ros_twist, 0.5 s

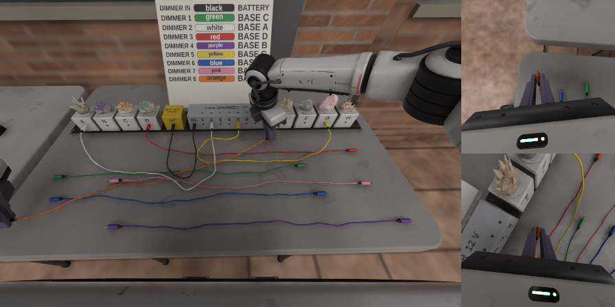R 574 -139 42, 12 -27 -96, -92 -40 -1, 11. L 280 551 58, -11 42 -90, 97 26 1, 11. Base. Head 0 53. Camera 144 0 504, 61 0 -79, 0 -100 0

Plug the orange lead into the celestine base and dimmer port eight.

right_twist: {linear: {x: -0.001, y: -0.010, z: 0.070}, angular: {x: 0.04, y: -0.02, z: 0.37}}
right_gripper: {position: 0.000}
left_twist: {linear: {x: 0.163, y: -0.143, z: 0.057}, angular: {x: -0.07, y: -0.10, z: -0.56}}
left_gripper: {position: 0.000}
cmd_vel: {linear: {x: 0.000, y: 0.000}, angular: {z: 0.000}}
head: {pan: 0.00, tilt: 0.00}
